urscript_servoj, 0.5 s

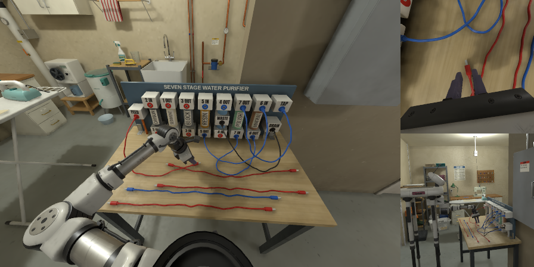R joints -80 80 87 119 -94 -75 28, 680 60 50, 18 -39 -90, -91 -42 0, 23. Torso joints 569. Base. Camera 254 4 589, 76 3 -65, 5 -100 0
servoj([-1.3884, 1.3996, 1.5170, 2.0767, -1.6436, -1.3052, 0.4810])
rq_move(201)
set_torso([0.569])
set_base([0.000, 0.000, 0.0000])

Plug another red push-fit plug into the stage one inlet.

servoj([-1.3855, 1.3630, 1.5946, 2.0766, -1.5667, -1.2575, 0.4606])
set_torso([0.570])
set_base([0.000, 0.000, -0.0004])
